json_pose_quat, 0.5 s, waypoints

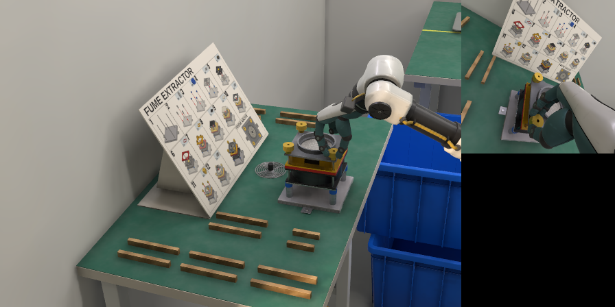R 432 -303 155, 1 1 -100, 83 -56 0, 15, tips 15 30 124, 24 57 125, 6 64 126, -10 41 57, -21 41 52. Base. Camera 464 966 893, 13 -85 -50, -99 -12 -6
{"arm": {"position": [0.432, -0.303, 0.155], "rotation": [0.004, -0.883, -0.470, -0.006], "gripper": 0.015, "thumb": [0.015, 0.030, 0.124], "index": [0.024, 0.057, 0.125], "middle": [0.006, 0.064, 0.126], "ring": [-0.010, 0.041, 0.057], "little": [-0.021, 0.041, 0.052]}, "base": [0.000, 0.000, 0.000]}

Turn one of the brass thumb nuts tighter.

{"arm": {"position": [0.433, -0.307, 0.154], "rotation": [0.000, -1.000, 0.008, 0.000], "gripper": 0.000, "thumb": [0.017, 0.043, 0.121], "index": [0.023, 0.053, 0.123], "middle": [0.006, 0.053, 0.122], "ring": [-0.010, 0.042, 0.056], "little": [-0.022, 0.042, 0.051]}, "base": [0.000, 0.000, -0.001]}
